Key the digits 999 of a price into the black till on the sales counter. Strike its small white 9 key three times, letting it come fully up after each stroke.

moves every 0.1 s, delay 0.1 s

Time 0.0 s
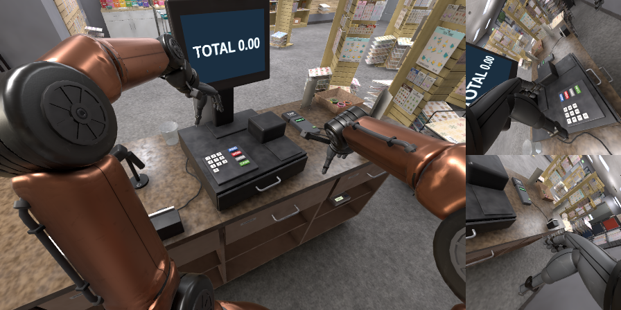C542 R572607360500600500565500576080t513490603i518589604m503590605r489590602e559543265 L480580384501600500435500424081t513510603i518411604m503411605r489410602e452527291

hold
Lt506497501i500497499m500499500
Lt531478501i501492497m500492499r500497499
Lt548452489i503479488m500481496r499490496
Lt542431472i504474481m500470487r497477488
Lt509426460i504478481m500472483r496474483
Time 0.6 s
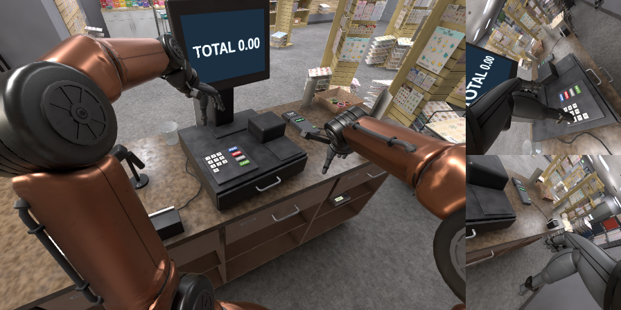C542 R572607360500600500565500576080t513490603i518589604m503590605r489590602e559543265 L480580384501600500435500424081t532499605i518406602m503405605r489408602e452527291

Lt489447469i502488488m500485489
Lt483472482i501496496m500492493r499493493
Lt492491494i499500500m500497498
Lt495504504i494520515m500515510r500509508
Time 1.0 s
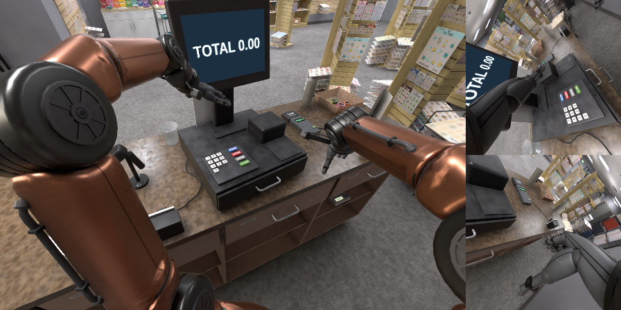C542 R572607360500600500565500576080t513490603i518589604m503590605r489590602e558543265 L480580384501600500435500424026t554417564i522383586m503375589r486381585e452527291

Lt493517510i492548522m500561515r502543517
Lt484529510i494566516m501584486r505576498
Lt475537501i498552505m502567462r506571465
Lt476532495i500529498m501530462r503540458
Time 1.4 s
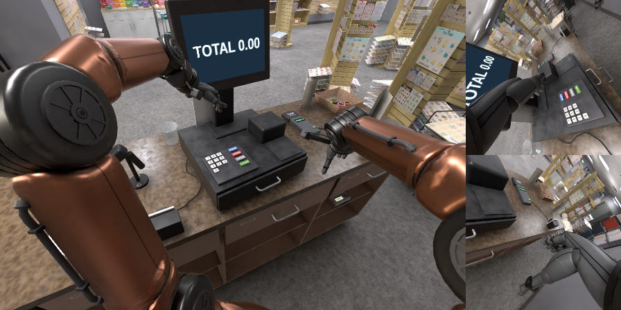C542 R572607360500600500565500576080t513490603i518589604m503590605r489590602e558543265 L480580384501600500435500424000t543430573i514427608m504434601r489427601e452527291

Lt485520495r501510473
Lt492509498m501501494
Lt497502498r500500495
L500503504t497502499i501504499
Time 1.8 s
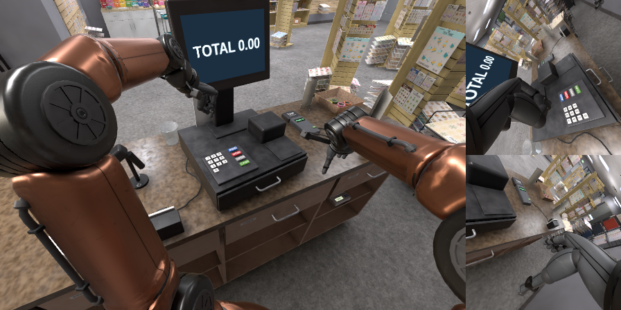C542 R572607360500600500565500576080t513490603i518589604m503590605r489590602e559543265 L480580384501600500435500424000t520461569i514455606m505464564r491466559e452527291

L501508510
L501515518
L501521525
L502527530
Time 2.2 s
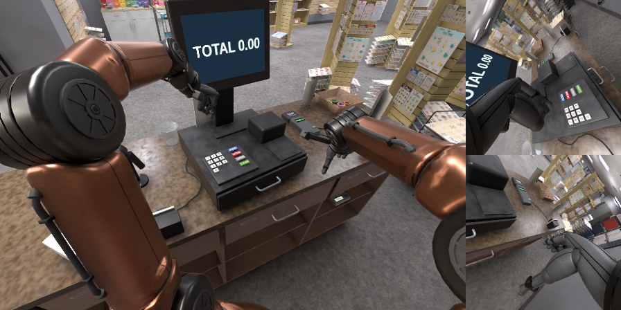C542 R572607360500600501565500576080t513490603i518589604m503590605r489590602e558544265 L481584389501600500435500424000t517463568i515459605m506463563r491466556e453528296

L502532531
R500499499 L502536530
L502539528
L502540525501500501500
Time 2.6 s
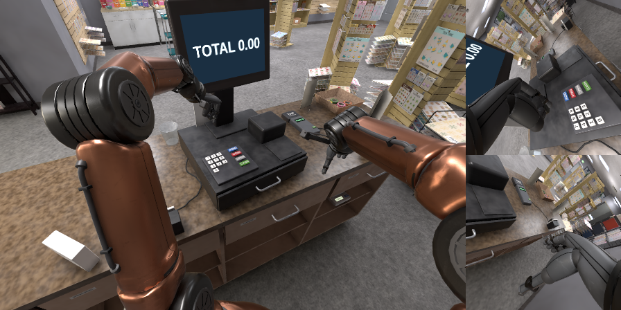C542 R572607360500600500565500576080t513490603i518589604m503590605r489590602e558543265 L482598402501600499435500424000t517463568i515459605m506463563r491466556e456535310

L502542522
L501544518
L500545514
L500544510
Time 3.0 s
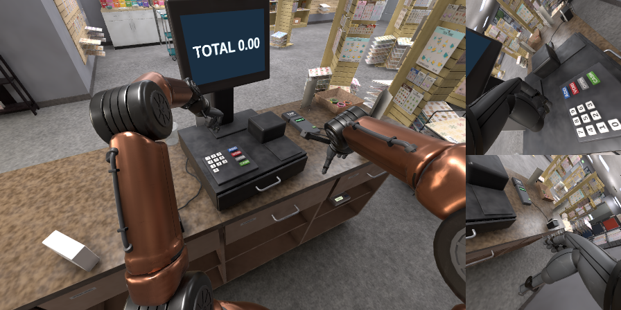C542 R572607360500600500565500576080t513490603i518589604m503590605r489590602e558543265 L482617412500600500435500424000t517463568i515459605m506463563r491466556e458544323

L501540506
L501533503
L500525501
L500514500
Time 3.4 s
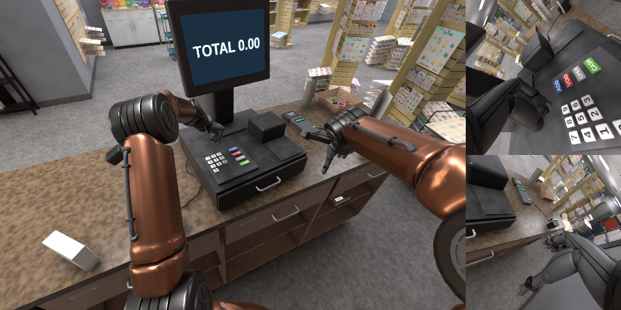C542 R572607360500600500565500576080t513490603i518589604m503590605r489590602e559543264 L482633415500600500435500424000t517463568i515459605m506463563r491466556e457553330

L500505500
hold
hold
hold
hold
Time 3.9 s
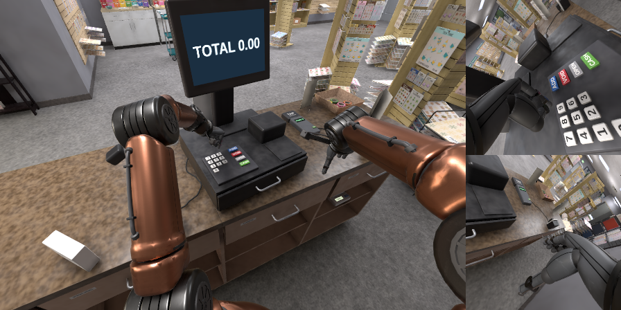C542 R572607360500600500565500576080t513490603i518589604m503590605r489590602e559543265 L482639415500600500435500424000t517463568i515459605m506463563r491466556e456555332

L500499499
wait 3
L499503500
L499508500
L500512501
L500514500
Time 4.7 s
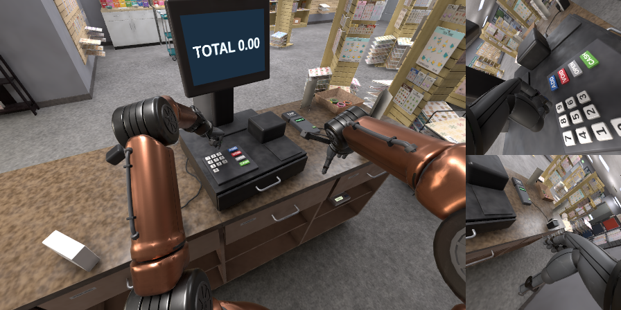C542 R572607360500600500565500576080t513490603i518589604m503590605r489590602e558543265 L482639415500600500435500424000t517463568i515459605m506463563r491466556e456555332

L499513500
L500512500
L500512500
L500510499
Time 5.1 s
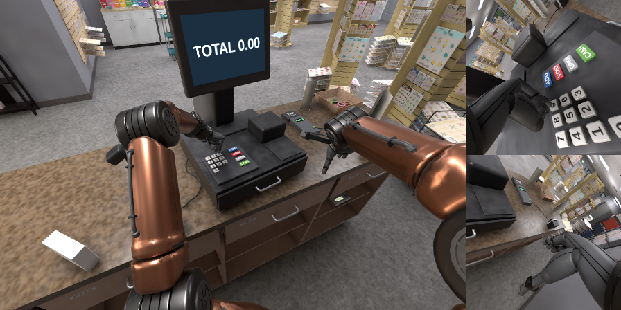C542 R572607360500600500565500576080t513490603i518589604m503590605r489590602e559543265 L482646416500600500435500424000t517463568i515459605m506463563r491466556e455559334

L500501499
L499494499
L500488500i499500500
L500486500
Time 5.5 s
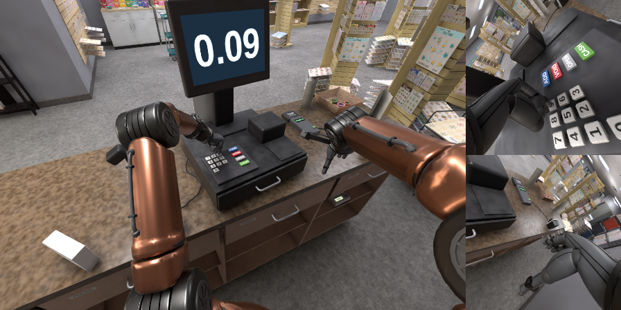C542 R572607360500600500565500576080t513490603i518589604m503590605r489590602e559543265 L482647416500600500435500424000t517463568i515460605m506463563r491466556e455559335

L500492499
L500501499
L500507500
L500511500
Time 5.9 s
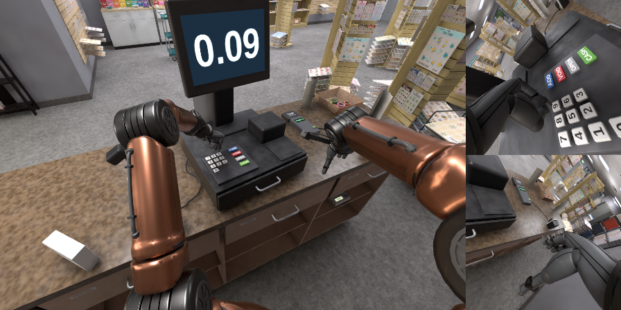C542 R572607360500600500565500576080t513490603i518589604m503590605r489590602e558543265 L482644416500600500435500424000t517463568i514460605m506464563r491466556e455557334

L500512500
L500509499
L500500499
L499494499i500499500
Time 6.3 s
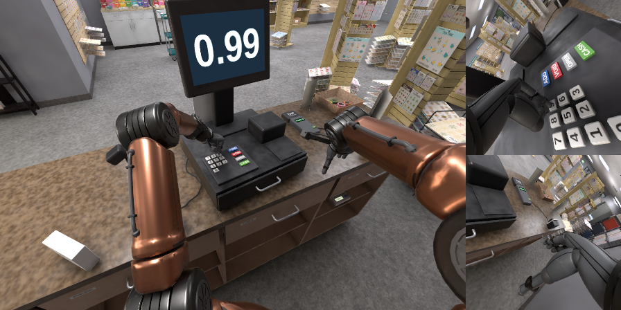C542 R572607360500600500565500576080t513490603i518589604m503590605r489590602e558543265 L482648416500600501435501424000t517463568i514460604m506464563r491466556e455559335

L500488500
L500486500
L500492499
L500501499i500499501
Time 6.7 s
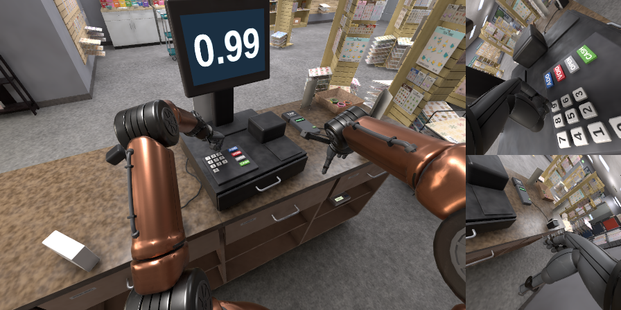C542 R572607360500600500565500576080t513490603i518589604m503590605r489590602e559543264 L482644416500600500435500424000t517463568i515461604m506464563r491466556e455557333

L500507500
L500511501
L500512500
L500509499
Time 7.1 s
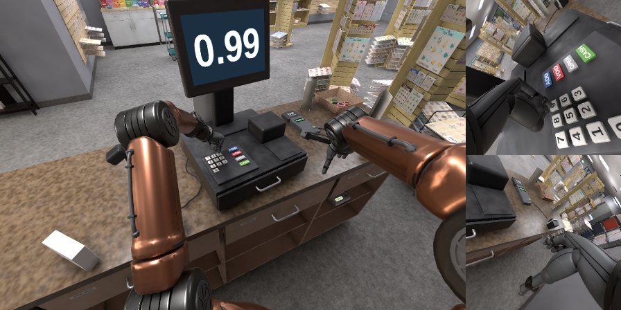C542 R572607360500600500565500576080t513490603i518589604m503590605r489590602e559543265 L482646416500600500435500424000t517463568i515461604m506464563r491466556e455559334

L500501499
L499493498
L499480498i499499500
L497469497
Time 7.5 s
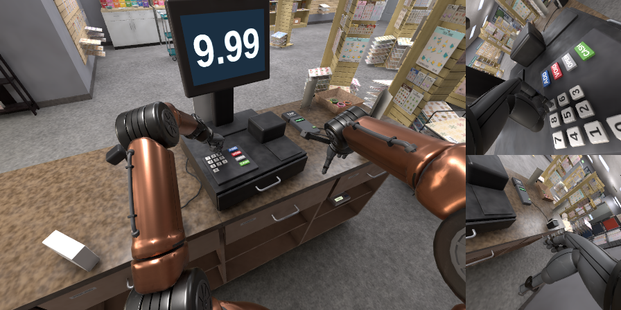C542 R572607360500600500565500576080t513490603i518589604m503590605r489590602e559543265 L482647416500600500435500424000t517463568i515460604m506464563r491466556e455559334

L493460491
L488456485i500502500
L485460481
L484468480i500501500
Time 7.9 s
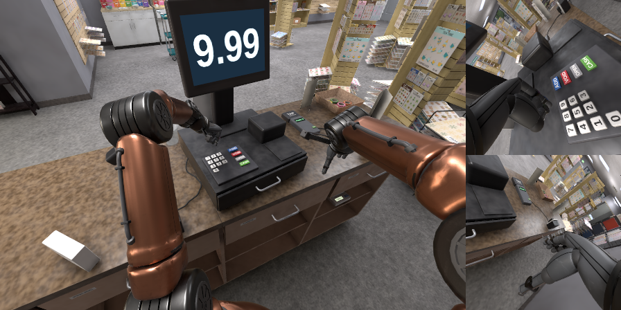C542 R572607360499600500565500576080t513490603i518589604m503590605r489590602e558543265 L479630412500600501435500424000t517463568i514460604m506464563r491466556e454549327

L485477483i500499500
L489485487
L494493493
hold
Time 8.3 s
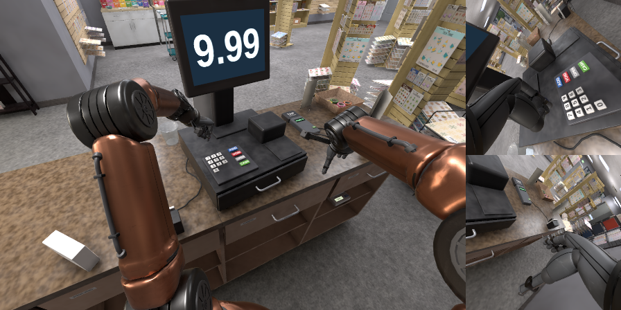C542 R572607360500600500565500576080t513490603i518589604m503590605r489590602e559543265 L473620405500600501435500424000t517463568i515461604m506464563r491466556e452541318

hold
hold
hold
Li500499500
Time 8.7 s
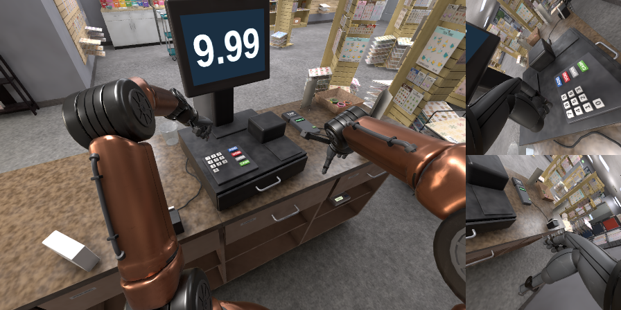C542 R572607360500600500565500576080t513490603i518589604m503590605r489590602e559543265 L473619404500600500435500424000t517463568i515462604m506464563r491466556e452541317

Lt500500506i499492503m499500504r500500501
Lt499507524i499481504m499497517r500501511
Lt496527535i500462503m498480535r499490534
Lt496541529i502456499m498454537r498463544
Lt497540513i504466497m499456524r498449534
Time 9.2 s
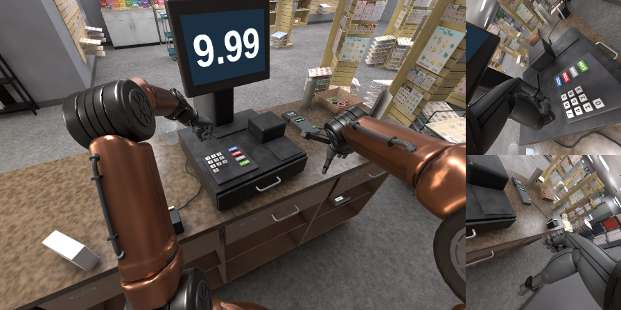C542 R572607360500600500565500576080t513490603i518589604m503590605r489590602e559543265 L473619404500600500435500424019t515477598i514437608m504454591r491464580e452541317

Lt499523501m500468507r499458513
Lt500511498i502493498m500484500r500476500
Lt500504499r500489498
hold
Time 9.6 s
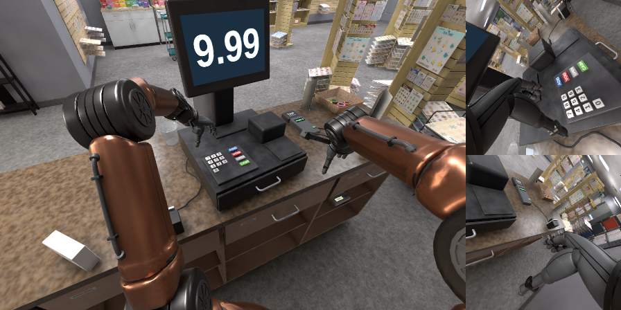C542 R572607360500600500565500576080t513490603i518589604m503590605r489590602e559543265 L473619404500600500435500424081t513509604i518411604m503412606r489414603e452541317

hold
hold
hold
hold
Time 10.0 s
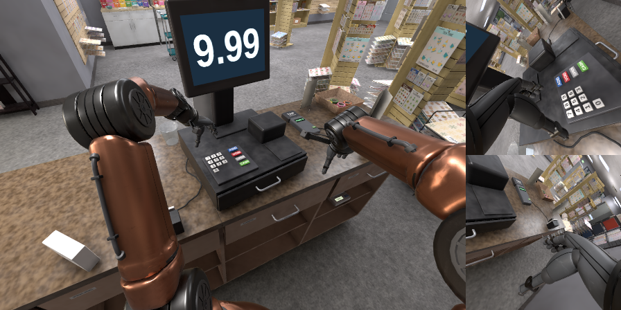C542 R572607360500600500565500576080t513490603i518589604m503590605r489590602e559543265 L473619404500600500435500424081t513510603i518411604m503410606r489411602e452541317

hold
hold
hold
hold
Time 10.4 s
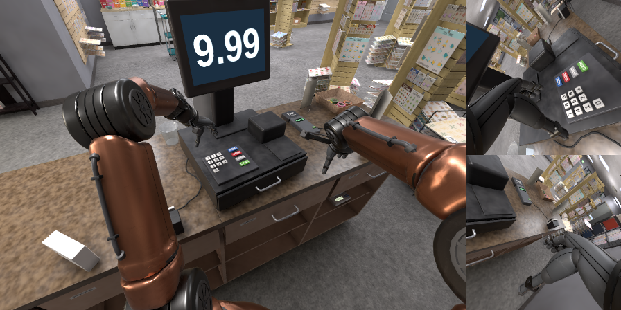C542 R572607360500600500565500576080t513490603i518589604m503590605r489590602e559543265 L473619404500600500435500424081t513510603i518411604m503410606r489411602e452541317

done
